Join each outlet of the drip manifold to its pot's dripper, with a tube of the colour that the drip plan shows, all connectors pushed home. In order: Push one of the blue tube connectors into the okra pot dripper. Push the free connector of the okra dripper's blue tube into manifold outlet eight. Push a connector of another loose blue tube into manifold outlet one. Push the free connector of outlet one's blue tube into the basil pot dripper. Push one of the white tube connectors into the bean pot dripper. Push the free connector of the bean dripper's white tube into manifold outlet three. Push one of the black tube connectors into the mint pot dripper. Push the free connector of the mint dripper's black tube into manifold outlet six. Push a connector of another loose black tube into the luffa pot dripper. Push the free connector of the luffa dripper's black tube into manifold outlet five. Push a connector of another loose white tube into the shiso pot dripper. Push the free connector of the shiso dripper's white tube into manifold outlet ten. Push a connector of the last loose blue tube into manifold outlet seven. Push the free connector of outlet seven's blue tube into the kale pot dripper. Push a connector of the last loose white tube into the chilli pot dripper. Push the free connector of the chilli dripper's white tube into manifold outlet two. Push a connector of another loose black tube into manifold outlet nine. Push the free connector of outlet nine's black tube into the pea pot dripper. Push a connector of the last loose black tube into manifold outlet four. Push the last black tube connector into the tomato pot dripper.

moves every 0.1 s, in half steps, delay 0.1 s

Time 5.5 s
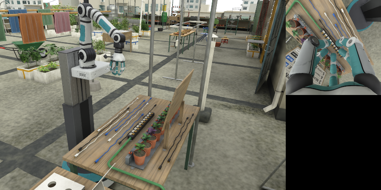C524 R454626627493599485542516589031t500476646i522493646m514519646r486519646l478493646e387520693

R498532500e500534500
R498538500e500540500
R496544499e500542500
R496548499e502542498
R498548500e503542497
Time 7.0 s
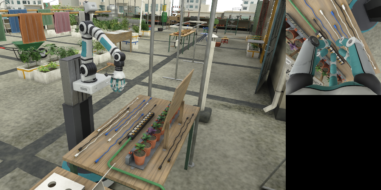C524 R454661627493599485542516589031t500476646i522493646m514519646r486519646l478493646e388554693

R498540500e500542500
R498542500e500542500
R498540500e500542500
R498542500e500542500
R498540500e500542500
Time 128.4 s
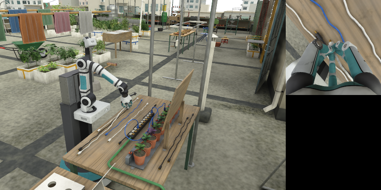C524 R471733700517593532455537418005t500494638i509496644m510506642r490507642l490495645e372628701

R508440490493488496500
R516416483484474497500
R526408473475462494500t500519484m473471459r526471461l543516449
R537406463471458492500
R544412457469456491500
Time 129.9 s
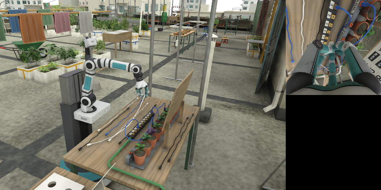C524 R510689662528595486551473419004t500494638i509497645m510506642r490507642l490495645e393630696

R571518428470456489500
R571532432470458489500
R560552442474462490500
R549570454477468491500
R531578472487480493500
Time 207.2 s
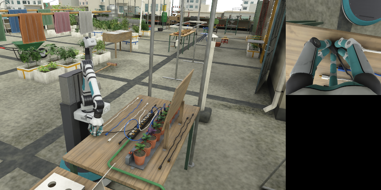C524 R412744602485599495594516531027t500477647i518494647m512517647r487517647l482494647e384630684

Ri495502500m501501500l506502499
Ri495502500l501500500
Ri495502500l501500499
Ri498500500l502501499
Rt500503499i496501497m498497499r502498499l507502497
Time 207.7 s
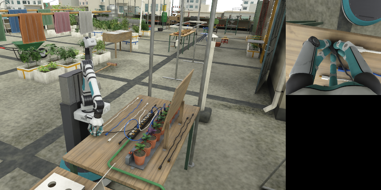C524 R412744602484599495594516531029t500477647i513496648m512517646r487518646l485495647e384630684

hold
R500502502500500502500
R502498502497500512500
R503496503493500521500
R503494503492500527500
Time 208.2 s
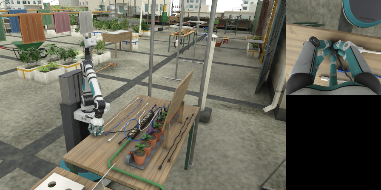C524 R412744602479597493593522531027t500478646i513496647m512516646r487518646l486496647e385630684

R504494501492500525500
R502498500495500515500
R500498500
hold
hold
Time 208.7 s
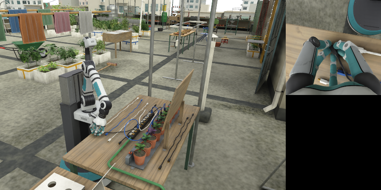C524 R412743602465593489588537529027t500478646i513496647m512516646r487518646l486496647e388631682

hold
Ri496500498
R500500502
hold
R500500500
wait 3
Rt500511494i483504490m489488491r509488492l518505488
Rt500524485i467510473m479474476r519474478l535511471
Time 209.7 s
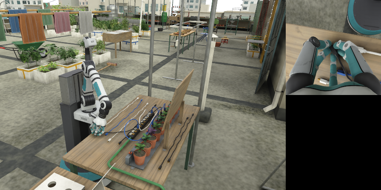C524 R412743602465593489588537529026t500478646i513496647m512516646r487518645l486496647e388631682

Rt500534473i456513452m473464457r526464459l545514449
Rt500534472i456513448m473465455r527465458l547513446
Rt500524481i456512448m474469458r527471463l547508446
R500496502t500523482i457512450m474469459l547508449
R500484502i457512452l547507448
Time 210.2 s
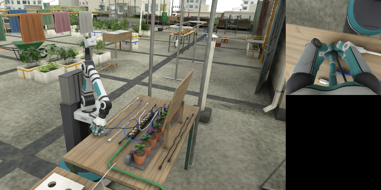C524 R412743602465593489588537529010t500489640i510498644m509510642r489510642l487499645e388631682

R498468500m474470459r527472463
R498450500
R498442500
R500460502
Rt500522482i457512451m473470459r528473463l547506447
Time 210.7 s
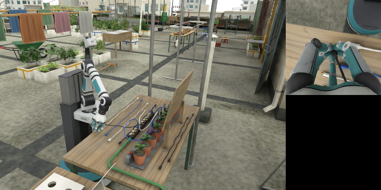C524 R412734602465593488588537529010t500488641i510498644m509510642r489510642l487499645e385629686

hold
R498500500
Rt500522483r529474464
Rm473471459l548505446
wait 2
Rt500522484i456511450m472471459r530475464l548505445
R500494500
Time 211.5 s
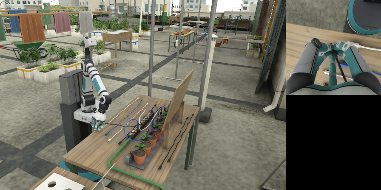C524 R413732602465593489588537529010t500488641i510498645m509510642r489509642l488498645e385629686

R505470503500502498500
R513442507499504494500
R528420512500510484500i456512449r531476464l548504444
R543408518500518473500
R558408523498520471500
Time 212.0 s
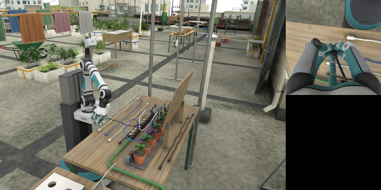C524 R418719604472596490593529524010t500488641i510497645m509509642r489509642l488498645e382629691

R568418527498520471500t500521485l549503444
R579430532501520469500
R584440535501520469500i456511448m471472458r532477464l549502443
R590450538501520469500
R594460539501522469500
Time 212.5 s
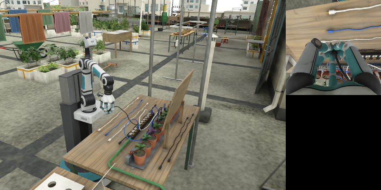C524 R441698614500600492600500503010t500488641i510497645m509509642r490509641l488498645e378628698

R598468540499522469500
R600476541499520469500r532478465l549502442
R602484541499520469500
R602492539501520469500
R602502539501520469500t500520485i456511447m470473458r533479465l549501441
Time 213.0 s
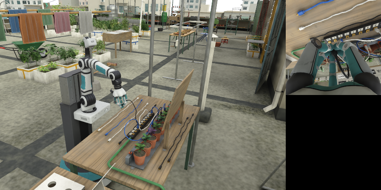C524 R467692624523597489596475486010t500488641i510497645m509509642r490509641l488498645e377628700

R602512539499520469500
R602522539499520469500
R599534534499520469500
R587556525498518471500t500520486r534479465l549500440
R570576518499514477500
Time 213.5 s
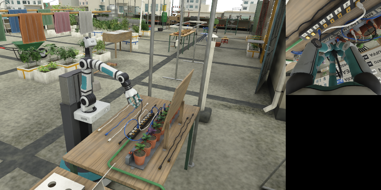C524 R495698635546587482582451469010t500488641i510497645m508510642r490509641l488498645e379628698

R544586506499508485500
R519588498r535480466l550499440
R505582495
R503572495t500519487i455511446m469473458
R503558497t500526478i456514450m475468459r525470462l546512449
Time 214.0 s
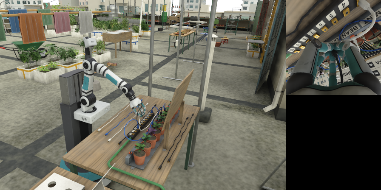C524 R504721635552583479575444465010t500488641i510497645m509510642r490509642l488498645e389629693

R503542497
R500520498
hold
hold
hold
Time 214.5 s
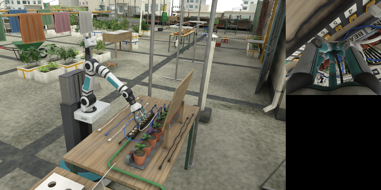C524 R505727635552583479575444465010t500489641i510498645m509509643r489509642l488499645e392630691

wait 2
R498472500
R496446499
R491434502
R482442508
R466460517
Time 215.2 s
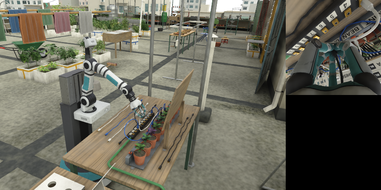C524 R504717636552583479575444465010t500489641i510498645m509509643r489509642l488499645e386629695

R452480522
R455500519
R466516513
R475522511
R477522509
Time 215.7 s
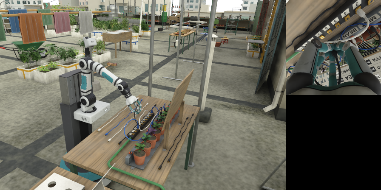C524 R494715640552583479575444465010t500489641i510498645m509509643r489509642l488499645e377628699

R485526505
R491532502
R496534501
R500534498
R519530488
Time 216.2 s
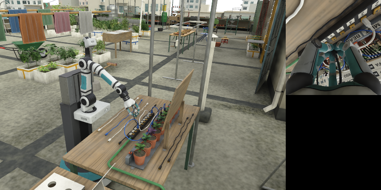C524 R491724642552583479575444465010t500489641i510498645m509509643r489509642l488499645e378628699

R539526480
R548514476
R546502477
R537494482
R525492487
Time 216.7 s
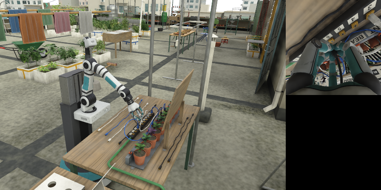C524 R501728637552583479576444465010t500489641i510498645m509509643r489509642l488499645e389629693

R512492492
hold
hold
hold
hold
hold
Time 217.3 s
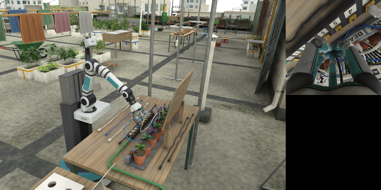C524 R505727635552583479575444465010t500489641i510498645m509509643r489509642l488499645e392630691

R497498497
hold
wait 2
R498510500
R498520500502500502500
R500522500
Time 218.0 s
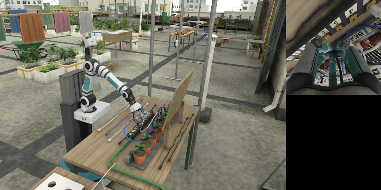C524 R504729635552583479576444465010t500489641i510498645m509509643r489509642l488499645e393630691

R500518500
R498516502
R496514499
R498514498
R500518498
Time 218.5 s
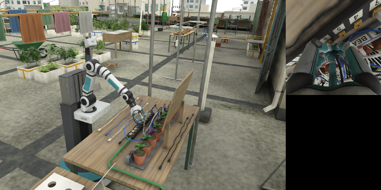C524 R504733635551584479576445465010t500489641i510498645m509509642r489509642l487499645e395630690

hold
R500510498
hold
hold
R502516498
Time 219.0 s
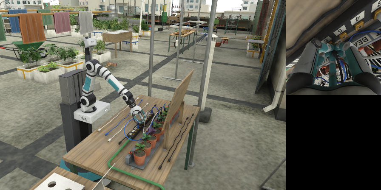C524 R504734635551583479576445465010t500489640i510498644m509510643r489510642l487499645e395631690

R502522498
R503528497
R505532497
R507534495
R507536495l546509450
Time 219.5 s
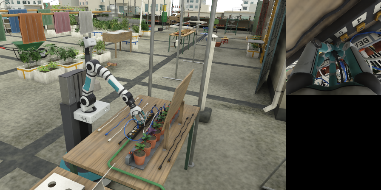C524 R504736635552583479575444465010t500489640i510499644m509510643r489510642l488500645e396631689

R507538495
hold
hold
R505526497
R502516498t500524481i457512452m475468460l546509451
R500512500t500516488i466509468m481475473r520477475l536507467
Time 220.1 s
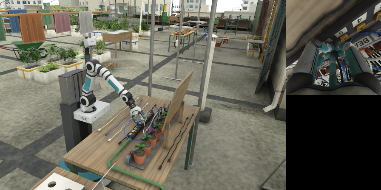C524 R504736635552583479576444465010t500489640i510499644m509510643r489510642l488500645e396631689

R498508500t500498500i492501492m494495494r507495495l510500491
R498506500t500485506i513494502m506511503r496511504l489493501
R496502501t500482507i517493502m508513504r494514505l485492502
R491490502t500480508i519492503m508515504r494515505l484491502
R485478505t500478508i511496502m505509503r496508503l490495502
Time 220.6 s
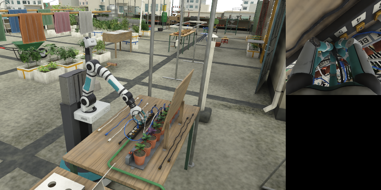C524 R504735635551583479576445465026t500484642i521493645m514519645r486519645l478494646e395631689

R475460509t500491503i503499501m502503501r499502501l497498501
R466446513t500499500m500499500r500499500l501500500
R457434517t500505499i498501500l502501500
R453426518
R453428518
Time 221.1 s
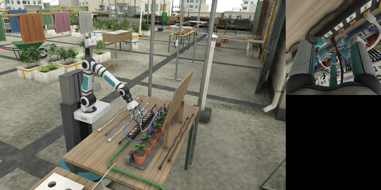C524 R495720639551583479576445465042t500471647i527491647m517523647r483523647l473491647e381628697

R458436515
R474462508
hold
R498500498
hold
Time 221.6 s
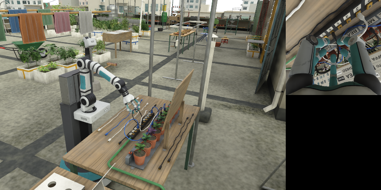C524 R489712641551584479576445465041t500472647i527491647m517523647r483523647l473491647e373628702

R498494500t500502500i498500500m499499500r501498500l502500500
R489472504500496502500t500505500i496501500m497496500r503496500l504501500
R476446505499488506500
R465418502495476513500t500510496i487504494m492489494r508489494l513504494
R456402494492464519500t500501500i499501500m499499500r501499500l501501500
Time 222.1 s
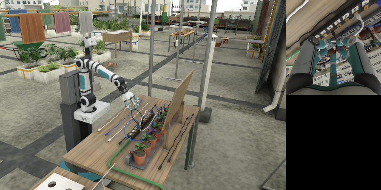C524 R485701642548586482582448474030t500477646i522493646m514519646r487518646l478493646e368628705

R453398481491458521500i501500501l499500501
R453404465493458523500m503504503
R454418441493458523500i502499501
R454436420491458523500
R460466403491458523500
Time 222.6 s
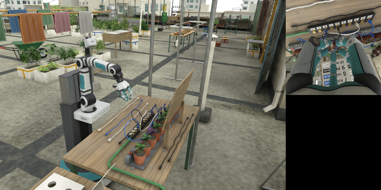C524 R472678631536593492593465512031t500477647i522493647m514519647r486519647l478493647e373628702

R467494392491458523500
R475524392491458523500
R482546398491458523500
R488564407491458523500
R494578419489460522500
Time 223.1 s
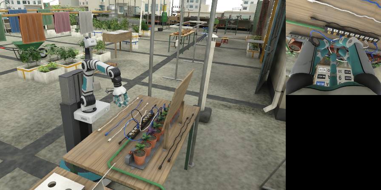C524 R466683606520598495587485547031t500477647i522493646m514519647r486519647l478493647e386629688

R497588432489460520500
R499596442489458520500
R501602451489458522500
R504606462489458522500
R506608473491458521500
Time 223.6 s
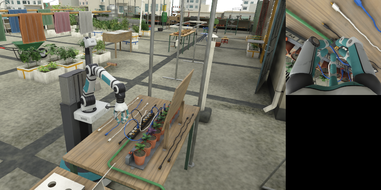C524 R465709589502600491563506577031t500477647i522493646m514519647r486519647l478493647e398635673

R504606482492462519500
R503592488493476513500
R503570495495490505500
R502538500
R500510502
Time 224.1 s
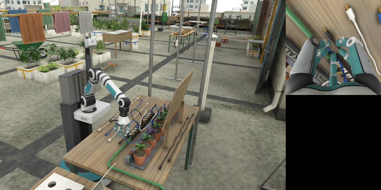C524 R466733584493599485542516589031t500477647i522493646m514519647r486519647l478493647e406640666

R498498500500500500500
hold
R498502498
R491514484
R485526468
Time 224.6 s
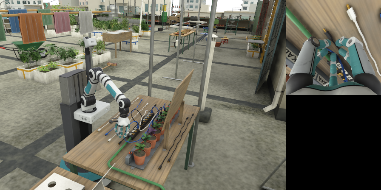C524 R466734584493599485542517589031t500477647i522493646m514519647r487519647l478493647e406640666

R483528467
R485524474
R489522483r500500499
R493522492
R496520499r499499499
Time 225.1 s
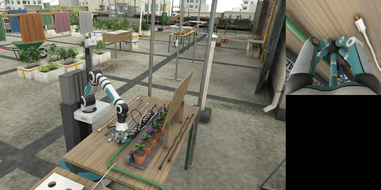C524 R463742577493599485542516589031t500477647i522493646m514519647r486520647l478493647e408643661

R498518500r499499500
hold
hold
Rr499498500
Rl496501501
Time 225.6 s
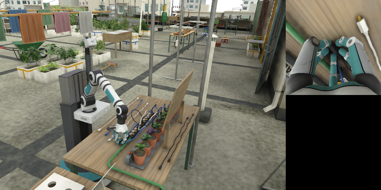C524 R463744577493599485542517589032t500476647i522493646m514519647r486520646l480492646e408644660

R498508500t500500499l495501501
R498510500
hold
R498512500t500501500l494502502
Rr499498501
Rl493502502
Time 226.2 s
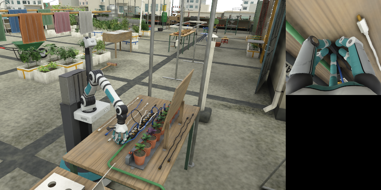C524 R463744577494599485542517589032t500476646i522493646m514519647r486520646l480492646e408644660

Rl493503502
Rl492503502
R500514500r499497500
R500516500l492503503
Rl491503503
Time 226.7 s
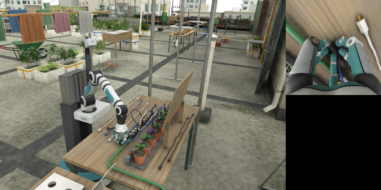C524 R463744577494599485542516589031t500476647i522493646m514519647r486519647l480492646e408644660

Rl491504503
hold
Rl491505502
Ri499501500m499499500r499499500l496504501
Ri496502500m497496500l503504500
Rt500501500r499500500l504503500
Rt500500499i495501500m497496500r499500500l504503500
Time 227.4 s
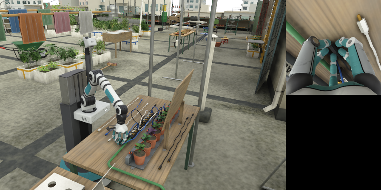C524 R463744577495599485542516589030t500476647i521494647m513517647r487519646l481492647e408644660

Rt500501500i495501500m500501500r499501501l504503500
Rt500501500i495501500r498502501l505502500
Rt500501500i495502500l505502500
Ri495502500l501500500
Ri495502500r497503502l500500499
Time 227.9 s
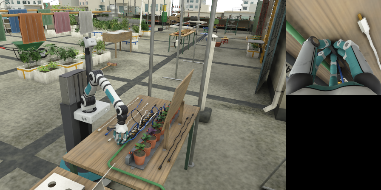C524 R463744577494599485542516589028t500476647i514495647m512516646r488519645l486496648e408644660

Rt500502499i497501498m499499500r498501501l505501498
Rt500504499i496501497m498498499r500499500l507502497
R498510502490500506500
R497506503481502512500
R497504505476502515500
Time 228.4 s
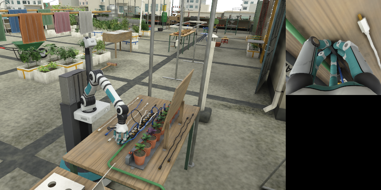C524 R463744577491597478542523588027t500478646i513496646m512516646r487519644l486496647e409643662

R497504503474500515500m498498499
R498506502483500511500
hold
hold
hold
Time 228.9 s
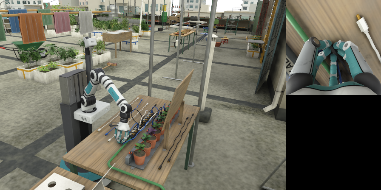C524 R464744578485593467540536584026t500478646i513496646m512516646r488518644l486496647e409642665

Rt500511494i484505490m490487491r507489495l519505489
Rt500524485i468510473m480473476r517475481l535510472
Rt500535472i457514452m473463456r525465462l546514449
Ri457514449m472464454r525466460l545515446
R496502499t500530474i456515449r524467462l545515447
R496496501t500523481m472468456r524469465
